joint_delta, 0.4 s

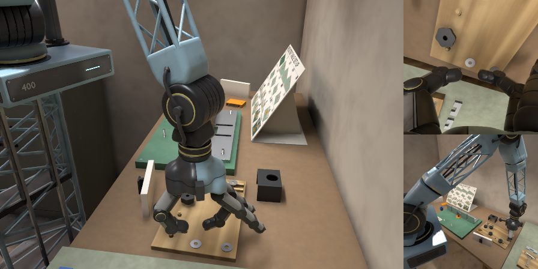R joints 10 46 5 111 -9 24 -39, 667 -63 56, -1 1 -100, 77 64 0, 28, tips 0 -28 157, 30 122 160, 0 23 160, -30 124 157. Torso joints 587. Base. Camera 943 -490 518, -47 77 -44, 86 52 -1

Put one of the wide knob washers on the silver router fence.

R498513496498497485502499t500502501i500505496m500501500r500501500 B500500500
